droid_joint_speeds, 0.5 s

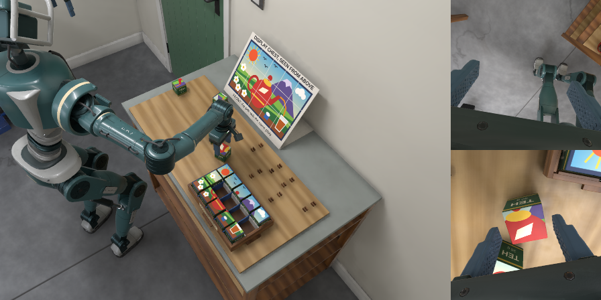R joints 107 93 -117 95 -92 80 90, 352 -548 882, 0 0 -100, -100 -4 0, 64. L joints -19 129 24 101 126 -83 24, 414 358 1104, 0 0 -100, 0 -100 0, 110. Torso joints 376. Base. Camera -322 -1051 2011, 48 35 -81, 59 -81 0

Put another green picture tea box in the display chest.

[-0.07, -0.02, -0.05, -0.04, 0.02, -0.13, -0.01, 0.61, 0.00, 0.00, 0.00, 0.00, 0.00, 0.00, 0.00, 0.00, 0.000, 0.000, 0.000, 0.000]
